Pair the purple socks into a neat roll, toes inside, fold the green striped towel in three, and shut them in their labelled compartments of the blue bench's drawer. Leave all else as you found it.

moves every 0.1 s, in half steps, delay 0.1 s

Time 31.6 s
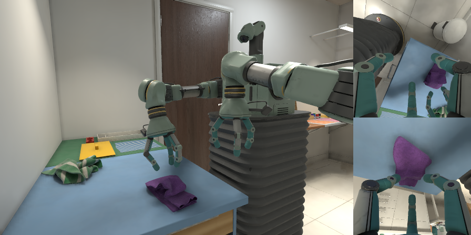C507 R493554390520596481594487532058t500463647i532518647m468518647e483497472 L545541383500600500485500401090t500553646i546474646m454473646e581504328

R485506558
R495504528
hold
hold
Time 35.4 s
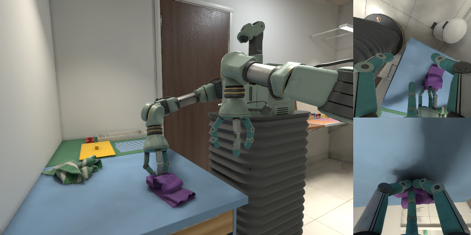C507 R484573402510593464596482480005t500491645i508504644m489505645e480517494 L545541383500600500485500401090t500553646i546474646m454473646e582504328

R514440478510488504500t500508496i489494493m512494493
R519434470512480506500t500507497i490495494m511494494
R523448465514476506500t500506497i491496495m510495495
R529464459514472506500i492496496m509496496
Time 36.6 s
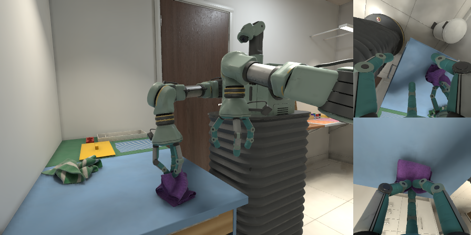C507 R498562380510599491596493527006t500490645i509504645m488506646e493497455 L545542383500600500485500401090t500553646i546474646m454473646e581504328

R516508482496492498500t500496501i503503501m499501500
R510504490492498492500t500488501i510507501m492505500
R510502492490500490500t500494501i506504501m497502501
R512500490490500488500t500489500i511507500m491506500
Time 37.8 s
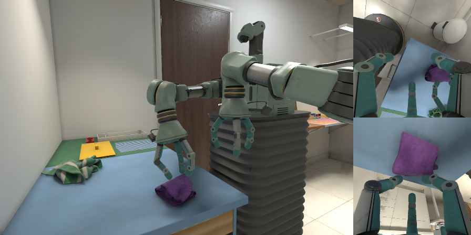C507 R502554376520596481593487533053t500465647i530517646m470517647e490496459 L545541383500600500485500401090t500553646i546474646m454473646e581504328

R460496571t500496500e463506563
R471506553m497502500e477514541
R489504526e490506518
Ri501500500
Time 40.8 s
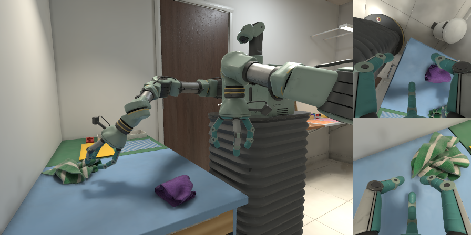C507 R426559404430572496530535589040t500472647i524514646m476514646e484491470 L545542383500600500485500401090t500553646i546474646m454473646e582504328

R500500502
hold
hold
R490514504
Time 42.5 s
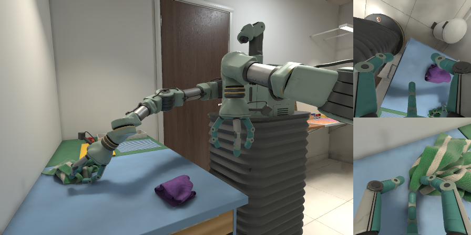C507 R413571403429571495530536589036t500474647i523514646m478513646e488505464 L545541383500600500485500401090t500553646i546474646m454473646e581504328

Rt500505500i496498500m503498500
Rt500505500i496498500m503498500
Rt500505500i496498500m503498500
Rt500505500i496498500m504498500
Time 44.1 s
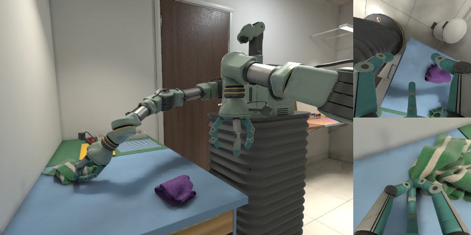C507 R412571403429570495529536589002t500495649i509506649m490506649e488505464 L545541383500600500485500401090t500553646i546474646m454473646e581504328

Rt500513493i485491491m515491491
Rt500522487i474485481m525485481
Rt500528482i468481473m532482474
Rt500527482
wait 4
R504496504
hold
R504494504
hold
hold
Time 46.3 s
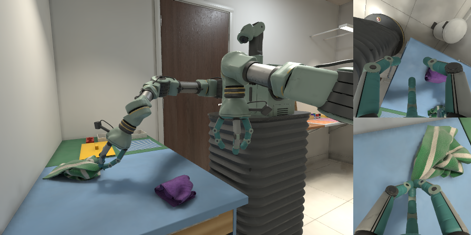C507 R438562409445583495522521595001t500496648i508506649m491505649e480485479 L545542383500600500485500401049t500532646i528484647m472483646e580504329

R609498558507482474500 L403508540500492500500t500499500i498501500m502501500e417490542
R607500560507482474500 L395508544500492500500t500491498i489506497m511506497e417484544
R607498558507482476500 L393508544498492500500t500501502i503498502m497498502e415488552
R609502558507480474500 L395510542498490502500t500496500i494503499m506503499
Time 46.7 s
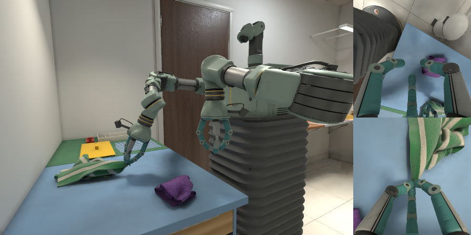C507 R456561418458590494515514598000t500496648i508506649m491504648e478481487 L529543389501600500489501401037t500528645i522487645m478487645e568502334

R609498556507480474500 L395508542500490502500t500503502i505497502m495497502
R607500556507482474500t500523484m530486476 L395510542500490502500
R607500556509482476500i474480476 L393510542500492502500t500503501
R607500556509482476500t500504497i495491495m510498495 L393510542500492502500
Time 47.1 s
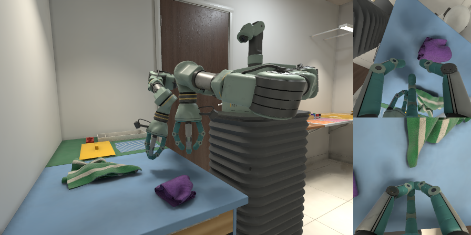C507 R479562430475597494503507600000t500499647i503508647m491501647e477479497 L506546398501600500496500400039t500528646i524486646m476486646e550502349

R607500556507482476500t500502497 L395508542500490502500
R607502554507482474500t500505496i492490494m513496494 L397508542500490502500
R601506550507482476500t500514491i481485485m523490485 L399508540500492502500
R589510540508482478500t500513491i482487486m522492486 L407508536500492502500
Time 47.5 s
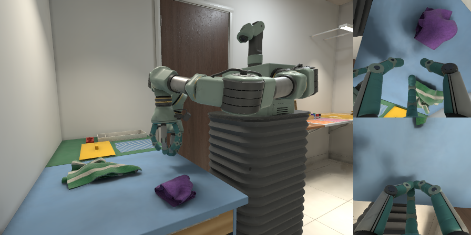C507 R499563441491600497492502600000t500496647i505506647m491501648e476480502 L486548406501600500502500400042t500529647i525485646m475485646e538501364

R550522517506488484500t500506496i491492494m513497494 L440504523
R514528492t500502498i497495497m507500497
R496522484m507501497 L498498500
R498510490t500502498i497496497m507501497
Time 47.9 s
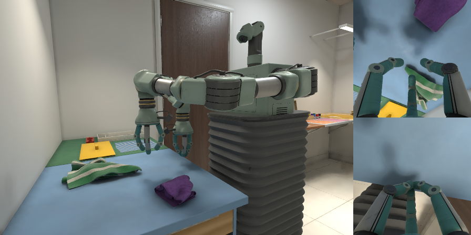C507 R507567443500600500485500599000t500495646i505506647m490502648e476484500 L475549410501600500505500400042t500529647i525485646m475485646e533500371

hold
hold
Rm507501497
hold
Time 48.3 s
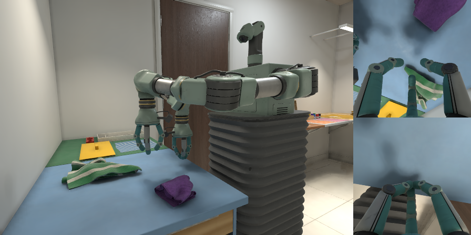C507 R507568442500600500485500599000t500495646i505506647m490502647e476485500 L475549410500600500505500400042t500529647i525485646m475485646e533500371

hold
R502498498t500502499i496497498
R502498496m506501498 L504498498
hold
hold
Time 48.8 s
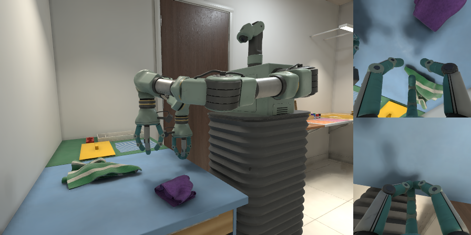C507 R507568442500600500485500599000t500495646i505506647m490503647e476485500 L476549409500600500505500400042t500529647i525485646m475485646e534500371

hold
R484482486496510514500t500501499i497497498 L517492470
R463466473495522528500t500494500i503501499m499505499 L533490439
R443452457491532542500t500483501i515508501m487511501 L546486411
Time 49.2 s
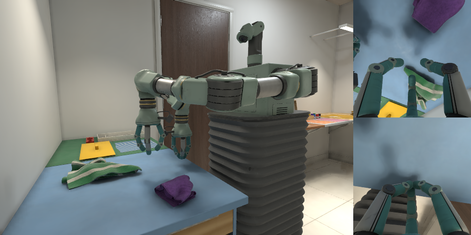C507 R503566440493600498491501600001t500493646i506506647m491504647e476482498 L478549405500600500505500400042t500529647i525485646m475485646e536500366

R435450449489538550500t500474500i522512500m479515500 L550486403
R427458446483540552500t500478500i521511500 L550484399
R423472446481540554500i513506500m489506500 L550484403e559498431
R417492448477538555500t500495500m496502500 L548486409
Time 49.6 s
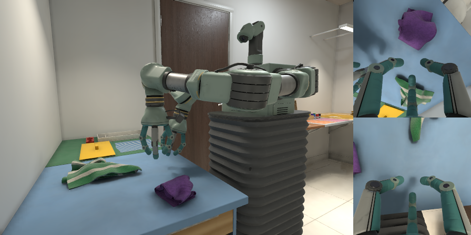C507 R489558430460592495514511598049t500468646i527517647m472517647e479475487 L487546386500600500505500400042t500529647i525485646m475485646e547498351

R417506448475536553500m499500500 L540488421
R423514454477532547500t500500501i500499500 L527492449
R437514461481526538500m500499500
R461508477487516526500t500501500
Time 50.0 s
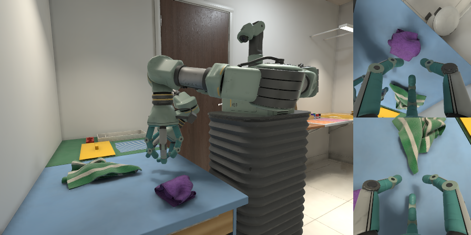C507 R473560421434575495528531591051t500467647i528517647m471517647e483477475 L492545375500600501505501400042t500529647i525485646m475485646e554498344

R484502492m501499500
Rt500501500
Rm501499499
hold
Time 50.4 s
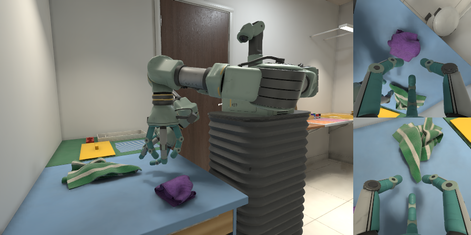C507 R471560419429571495529536589049t500468647i528517647m472516647e484478472 L492545375500600500505500400042t500529647i525485646m475485646e554498344

hold
hold
R500500504
L500496504
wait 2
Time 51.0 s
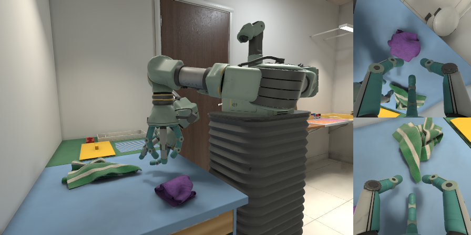C507 R471561419429571495529536589049t500468647i528517647m472516646e484479473 L492545375500600500505500400042t500529647i525485646m475485646e554498344

hold
R492516502
R480534500
R470544501502500500500
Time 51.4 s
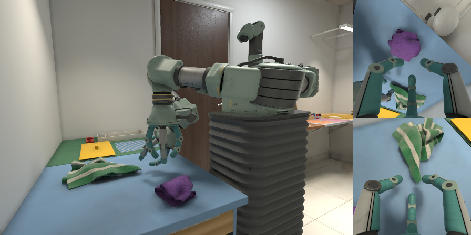C507 R469564419430571495529535589049t500468647i528517647m472516646e483481473 L492545376500600500505500400042t500529647i525485646m475485646e554498344

R464540501
R464526505500500500500
R466516511
R466504513
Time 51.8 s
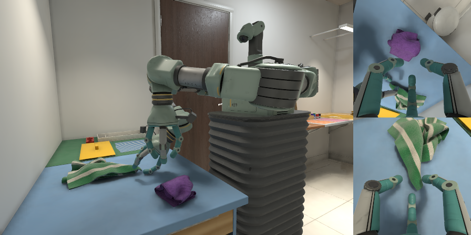C507 R462570420430571495529535589049t500468647i528517647m472516646e482486475 L492545376500600500505500400042t500529647i525485646m475485646e554498344

R468502515
R478498510
hold
R500498502
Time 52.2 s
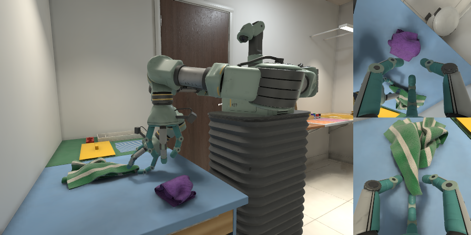C507 R458570422430571495529535589049t500468647i528517647m472516646e480487478 L492545376500600500505500400042t500529647i525485646m475485646e554498344

Rt500504500i496497500m503498501
Rt500505500i495497500
Rt500505500i495497500m504498500
Rt500505500i495497500m505497500
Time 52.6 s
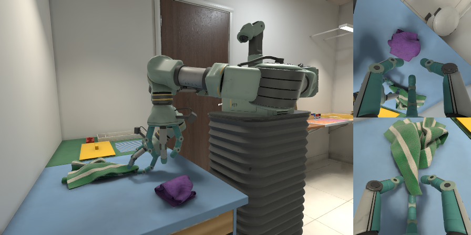C507 R458570421430571495529535589040t500472647i524514647m475514647e480487478 L492545376500600500505500400042t500529647i525485646m475485646e554498344

Rt500505500i495497500m505497500
Rt500505500i495497500m505497500
Rt500505500i495497500m505497500
Rt500505500i495497500m505497500
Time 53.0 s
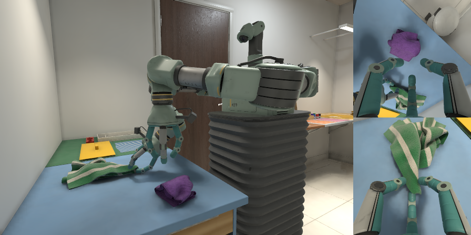C507 R458570421430571495529535589028t500478647i519511647m480511647e480487478 L492545376500600500505500400042t500529647i525485646m475485646e554498344

Rt500505500i495497500m505497500
Rt500505500i495497500m505497500
Rt500505500i495497500m506497500
Rt500505500i494497499m506497499
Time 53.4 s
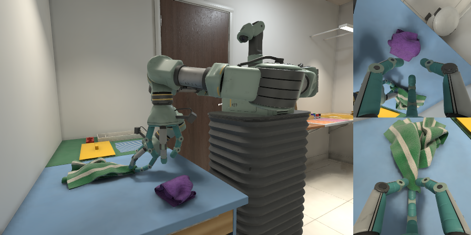C507 R458570421430571495529535589015t500485647i513508647m486508647e480487478 L492545376500600500505500400042t500529647i525485646m475485646e554498344

Rt500505500i494497499m506497499
Rt500505500i494497499m506497499
Rt500505500i495497500
Rt500506499i494496499m506497499
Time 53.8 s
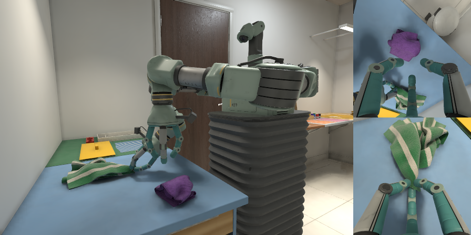C507 R458570421430571495529535589008t500489648i510506648m489506648e480487478 L492545376500600500505500400042t500529647i525485646m475485646e554498344

Rt500507499i493496499m507496499
Rt500504499i496498498m506497498
Rt500512494i485491491m515491491
Rt500521488i474485481m526485482
Rt500527483i467481473m532481473
Rt500526484m532481474
Rt500525484
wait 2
R520478502506494490500
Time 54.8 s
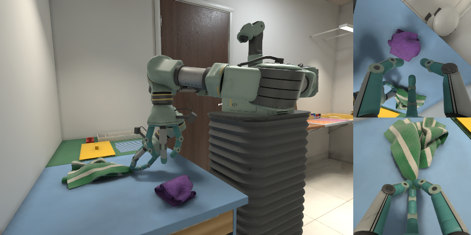C507 R458570421430571495529535589003t500492647i509506648m491506649e480487478 L492545376500600500505500400042t500529647i525485646m475485646e554498344

R542460503512488480500
R570450508517480470500
R592454518519476464500 L500498506
R605466530519472460500 L487502530
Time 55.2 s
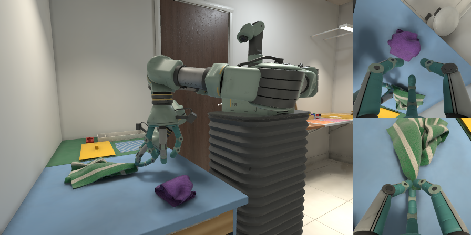C507 R467564422440580495525524594003t500492647i508506648m491506649e480479482 L492545376500600500505500400042t500529647i525485646m475485646e554498344

R605478540519470458500 L471504559
R601492552515468456500 L456508585
R597498562513468456500 L450508595
R595504568511468458500 L448510601
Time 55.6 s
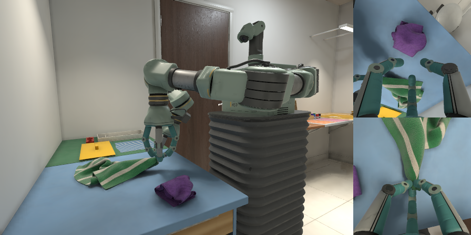C507 R487561430465594496510508599003t500492647i508506648m491506649e478476490 L486547386500600500505500400042t500529647i525485646m475485646e545499354

R595506566511468458500 L450508599
R589510558509468460500 L454508591
R575516546509472462500 L460508577
R540526521507482474500 L475504549
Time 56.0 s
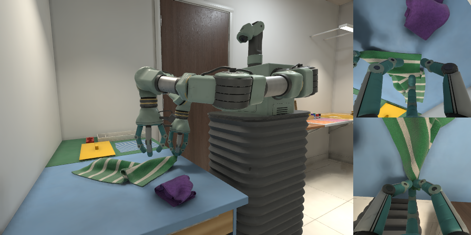C507 R505563442491600498490502600003t500492647i508506648m490506649e476480500 L476549404501600500505500400042t500529647i525485646m475485646e534499369

R506530496
R492524486502498496500i469481474
hold
hold
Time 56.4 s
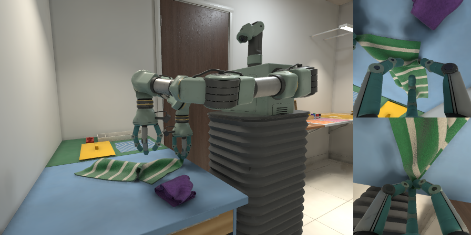C507 R507568442500600500484500599003t500492647i508506648m490506649e476484499 L474549409500600500505500400042t500529647i525485646m475485646e533499371

hold
hold
hold
hold
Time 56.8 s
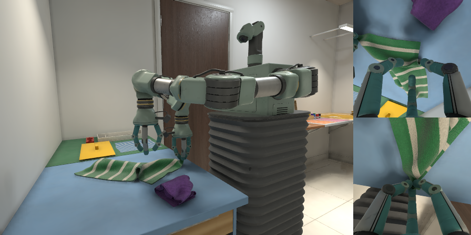C507 R507569442500600500485500599003t500492647i508506648m490506649e476484500 L474549409500600500505500400042t500529647i525485646m475485646e533499371

R502496496 L504498498
hold
R504496498
hold
hold
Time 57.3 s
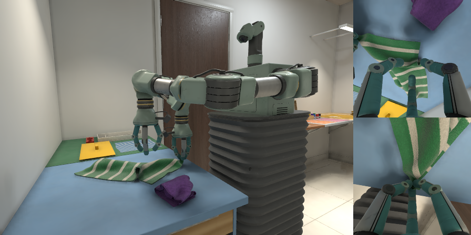C507 R507568442500600500485500599003t500492647i508506648m490506649e476484499 L474549408500600500505500400042t500529647i525485646m475485646e533499371

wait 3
L504504500498524500500
L506512500498550500500
L506518498500568500500e500508500
L506518498500572500500
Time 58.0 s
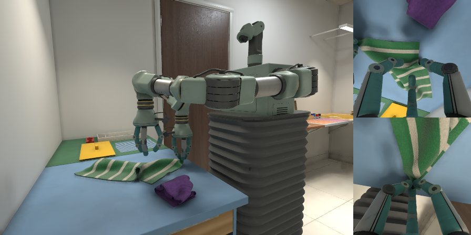C507 R507568442500600500485500599003t500492647i508506648m490506649e476484499 L474551408500600499485499401042t500529647i525485646m475485646e533499371

L506518498500572500500
L506516498500572500500
L506518498500570500500
L506518498500570500500
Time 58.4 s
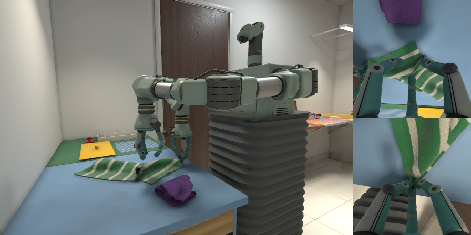C507 R507568441500600500485500599003t500492647i508506648m490506649e476484499 L475555408500600499442500418042t500529647i525485646m475485646e534499370

L506518498500572500500
L506518498500572500500
L506518500500572500500
L506518500500570500500
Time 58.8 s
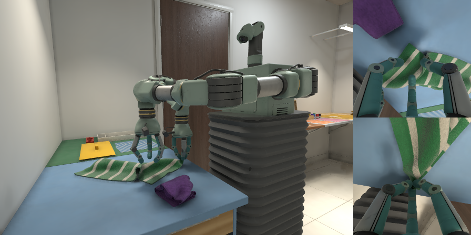C507 R507568442500600500485500599003t500492647i508506648m490506649e476484499 L475559407500600499412500453042t500529647i525485646m475485646e534499369

L506518500500570500500
L506518498500570500500
L506520498500572500500
L506522498500568500500e500514502
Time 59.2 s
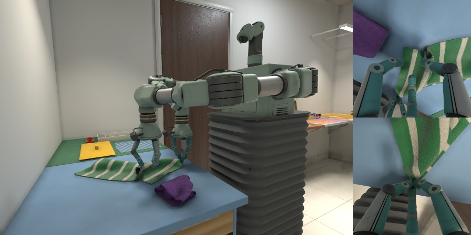C507 R507568442500600500485500599003t500492647i508506648m490506649e476484499 L476563407500600499400500497042t500529647i525485646m475485646e534499369

L506532498500554500500
L504542500502536500500
L504550500500518500500
L502546500
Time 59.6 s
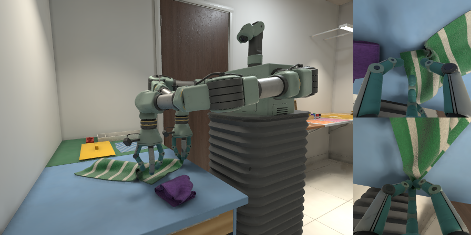C507 R507568442500600500485500599003t500492647i508506648m490506649e476484499 L476570407500600500404500529042t500529647i525485646m475485646e535503369

L502530500
hold
hold
hold
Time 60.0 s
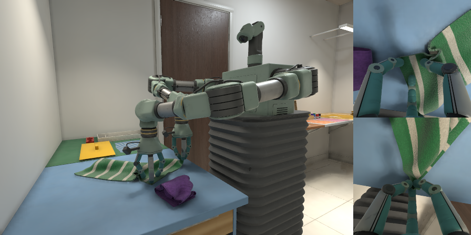C507 R507568442500600500485500599003t500492647i508506648m490506649e476484499 L476575407500600499405500531042t500528647i525485646m475485646e535505369

L504502500t500501500
hold
L504504500m499501501
Lt500497500i497502500m502502500
Lt500496500i496502500m503502500
Lm504502500
Lt500496500i496502500m503502500
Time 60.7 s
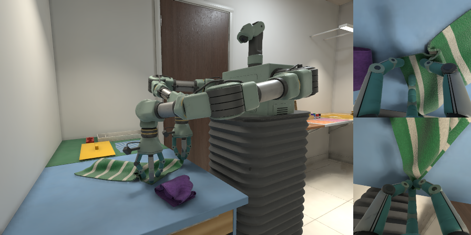C507 R507568442500600500485500599003t500492647i508506648m490506649e476484499 L476575407500600499405500531037t500526646i523487646m477486646e535506369

Lt500496500i496502500m503502500
Lt500496500i497502500m503502500
Lt500496501i497502501m503502501
Lt500496501i497502501
